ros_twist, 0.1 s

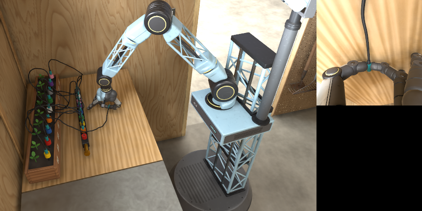R 611 -329 885, -4 -20 -98, 87 -49 6, 5, tips 0 -16 156, 30 116 164, 0 12 159, -30 101 173. Base. Camera 822 1014 2073, -28 -70 -66, -93 36 2

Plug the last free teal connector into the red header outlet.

twist: {linear: {x: -0.010, y: -0.007, z: 0.116}, angular: {x: 0.01, y: -0.02, z: -0.06}}
gripper: {position: 0.000}
thumb: {thumb_x: 0.000, thumb_y: 0.000, thumb_z: 0.000}
index: {index_x: 0.000, index_y: -0.016, index_z: 0.013}
middle: {middle_x: 0.000, middle_y: 0.000, middle_z: 0.000}
ring: {ring_x: 0.000, ring_y: 0.000, ring_z: 0.000}
cmd_vel: {linear: {x: 0.000, y: 0.000}, angular: {z: 0.00}}
